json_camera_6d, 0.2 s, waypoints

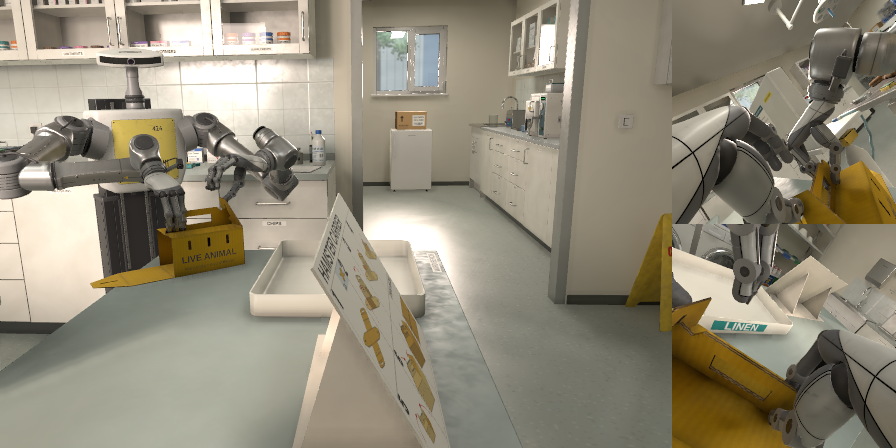R -396 6 1340, 18 98 11, 56 -1 -83, 0, tips 16 34 131, 24 48 134, 6 48 133, -11 51 131. L -309 -87 1395, -43 85 -32, 50 52 69, 41, tips 14 -22 134, 25 -78 135, 6 -79 136, -11 -79 131. Base. Camera 1236, -2 -97 -22
{"right": {"position": [-0.396, 0.006, 1.340], "rotation": [0.807, -0.206, 0.553, 0.563, -0.009, -0.826], "gripper": 0.000, "thumb": [0.016, 0.034, 0.131], "index": [0.024, 0.048, 0.134], "middle": [0.006, 0.048, 0.133], "ring": [-0.011, 0.051, 0.131]}, "left": {"position": [-0.309, -0.087, 1.395], "rotation": [-0.751, -0.138, 0.646, 0.502, 0.516, 0.694], "gripper": 0.041, "thumb": [0.014, -0.022, 0.134], "index": [0.025, -0.078, 0.135], "middle": [0.006, -0.079, 0.136], "ring": [-0.011, -0.079, 0.131]}, "base": [0.000, 0.000, 0.000]}

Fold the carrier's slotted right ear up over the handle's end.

{"right": {"position": [-0.396, 0.009, 1.340], "rotation": [0.808, -0.205, 0.553, 0.563, -0.011, -0.826], "gripper": 0.000, "thumb": [0.007, 0.062, 0.119], "index": [0.018, 0.032, 0.125], "middle": [0.005, 0.034, 0.124], "ring": [-0.011, 0.051, 0.132]}, "left": {"position": [-0.318, -0.080, 1.389], "rotation": [-0.752, -0.138, 0.645, 0.501, 0.517, 0.694], "gripper": 0.040, "thumb": [0.014, -0.022, 0.134], "index": [0.024, -0.078, 0.135], "middle": [0.006, -0.079, 0.136], "ring": [-0.011, -0.079, 0.131]}, "base": [0.000, 0.000, 0.000]}
